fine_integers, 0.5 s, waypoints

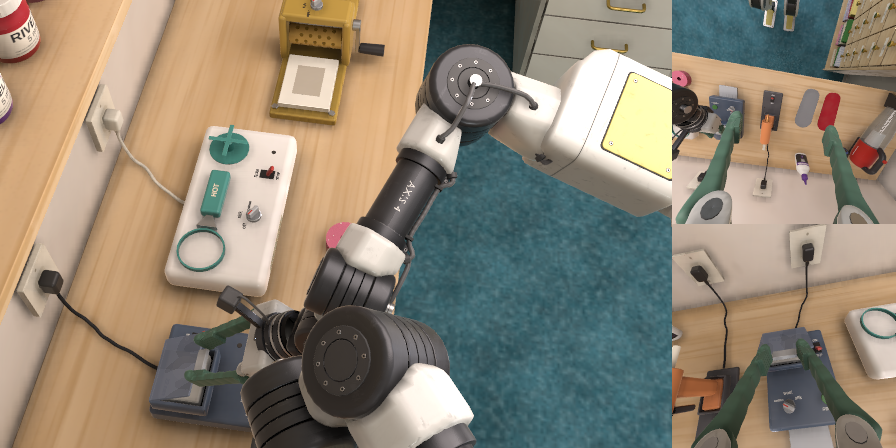R 763 -89 142, 73 0 -69, 0 -100 0, 39. L 575 135 372, 0 0 -100, 0 100 0, 124. Camera 525 336 1222, 7 -53 -85, -99 -15 1
76273,-8918,14174,28829,-8,12389,3902,57517,13536,37246,-9,31414,-11,12400

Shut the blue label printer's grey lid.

74597,-8924,8675,28489,56,13152,3030,57586,13560,37209,-13,31416,-1,12400
